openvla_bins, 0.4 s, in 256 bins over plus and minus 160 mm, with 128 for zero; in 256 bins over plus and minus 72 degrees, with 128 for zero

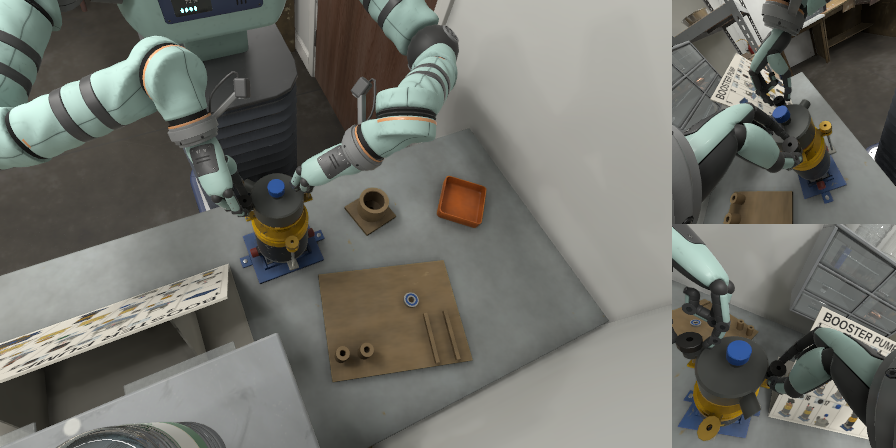R -145 -37 591, 24 40 88, 13 89 -44, 12, tips 12 23 104, 12 58 105, 6 38 53. L -43 -70 615, -26 18 95, 82 -47 31, 13, tips 14 -22 105, 13 -58 105, 6 -38 53. Base. Camera 760, 8 -45 -89

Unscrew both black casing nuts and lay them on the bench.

128 128 128 127 130 131 36 128 128 128 128 128 128 128 128 132 128 128 128 128 129 131 42 127 127 128 128 128 128 128 128 133 128 128 128
